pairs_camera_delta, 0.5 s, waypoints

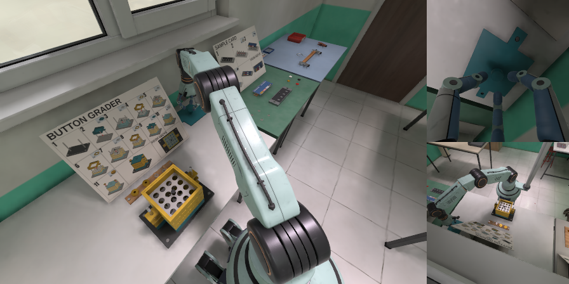R -124 -190 906, -5 61 79, -78 -52 34, 42, tips 0 -29 147, 25 14 146, -25 14 146. Base. Camera 631, 0 -64 -77

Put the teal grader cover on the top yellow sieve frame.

position x=+0 y=+18 z=+22 grip=-15 thumb thumb_x=+0 thumb_y=+9 thumb_z=+0 index index_x=-7 index_y=-4 index_z=+0 middle middle_x=+7 middle_y=-4 middle_z=+0 | base forward=+0 left=+0 turn_left=+0.0
